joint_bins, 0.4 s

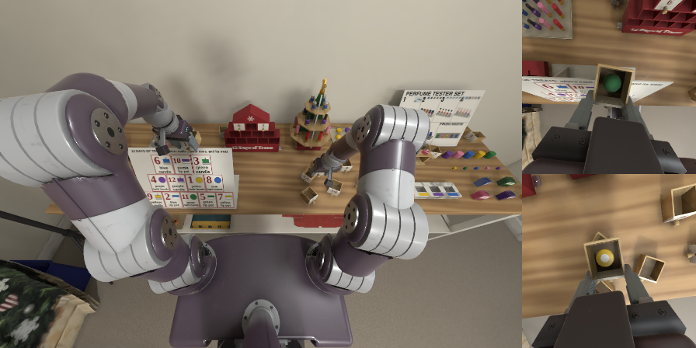R joints 13 14 41 98 17 12 -29, 453 -268 119, 26 0 -97, 0 -100 0, 52. L joints 15 4 11 107 9 45 -29, 441 265 318, 25 -4 -97, -15 -99 1, 52. Torso joints 724. Base. Head 0 57. Camera 12 0 787, 54 0 -84, 0 -100 0

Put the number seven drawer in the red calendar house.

128 128 128 128 128 128 128 114 94 147 124 106 116 132 170 114 128 128 128 128 128 128
